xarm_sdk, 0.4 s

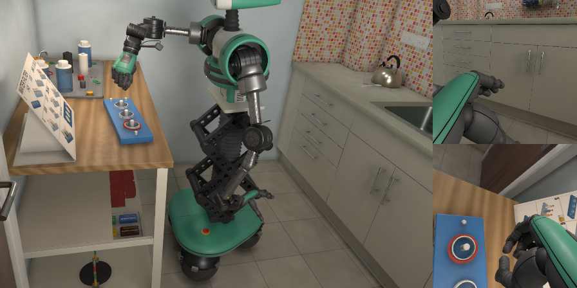R 477 107 1025, 3 -15 -99, 46 88 -12, 0, tips 18 37 106, 19 57 108, 6 43 75, -10 40 66, -22 39 59. L -112 351 566, -77 31 -56, 61 63 -48, 96, tips 15 12 123, 21 -106 124, 4 -106 125, -13 -107 122, -28 -104 102. Base. Camera 579 1476 1532, -31 -83 -47, -95 28 12
right.set_servo_cartesian([477.3, 106.9, 1025.1, -172.9, 5.7, 152.8])
right.set_gripper_position(0)
right.move_thumb(17.7, 37.2, 106.2)
right.move_index(18.8, 56.9, 107.9)
right.move_middle(6.3, 43.2, 74.5)
right.move_ring(-9.9, 40.3, 66.1)
right.move_little(-21.6, 39.2, 59.5)
left.set_servo_cartesian([-111.8, 350.8, 566.1, -139.0, -42.7, 105.8])
left.set_gripper_position(850)
left.move_thumb(15.1, 12.0, 123.1)
left.move_index(21.1, -105.7, 124.2)
left.move_middle(4.0, -106.2, 125.3)
left.move_ring(-12.5, -106.9, 121.5)
left.move_little(-28.1, -104.4, 102.2)
base.move(0.0, 0.0, 0.0)

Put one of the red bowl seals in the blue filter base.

right.set_servo_cartesian([481.4, 106.2, 948.7, -178.8, 2.3, 135.4])
right.set_gripper_position(1)
right.move_thumb(17.6, 37.3, 106.3)
right.move_index(18.8, 56.2, 108.1)
right.move_middle(6.2, 43.2, 74.6)
right.move_ring(-9.9, 39.8, 65.8)
right.move_little(-21.4, 39.2, 59.5)
left.set_servo_cartesian([-111.8, 350.5, 566.1, -139.1, -42.7, 105.8])
